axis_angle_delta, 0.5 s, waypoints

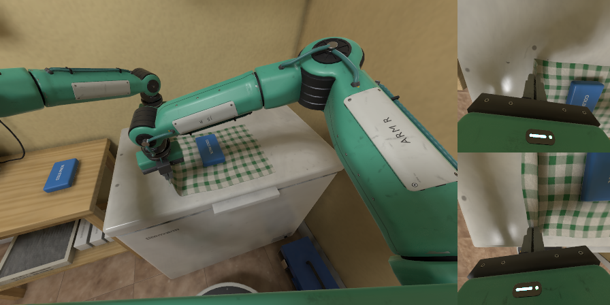R 479 177 927, 12 6 -99, 41 -91 0, 2. L 713 245 926, 9 1 -100, 15 -99 1, 2. Base. Camera 137 -1 1368, 70 -3 -71, -4 -100 0

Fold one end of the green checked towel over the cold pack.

right position: 3.0 -9.9 6.1; rotation: -0.55 0.64 -0.54 1.2; gripper: 0.0
left position: 2.8 -10.1 6.2; rotation: -0.17 -0.95 -0.27 4.1; gripper: 0.0
base: 0.0 0.0 0.0
